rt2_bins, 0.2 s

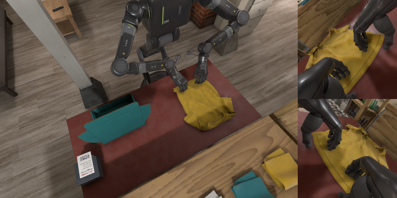R 360 -67 16, -3 8 -100, 91 42 1, 47, tips 15 16 124, 21 78 125, 4 77 125, -12 78 121, -28 80 109. L 362 65 17, -4 -8 -100, -90 43 0, 47, tips 15 -16 124, 21 -78 126, 5 -77 125, -13 -78 122, -28 -80 109. Base. Camera 822 -502 932, -45 18 -88, 44 89 -5

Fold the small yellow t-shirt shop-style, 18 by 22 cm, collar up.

0 128 128 128 128 128 128 153 128 132 128 128 124 129 128 123 128 127 125 129 128 125 128 128 128 128 128 128 128 155 128 124 128 128 133 128 127 132 128 128 132 128 128 132 128 128 128 128
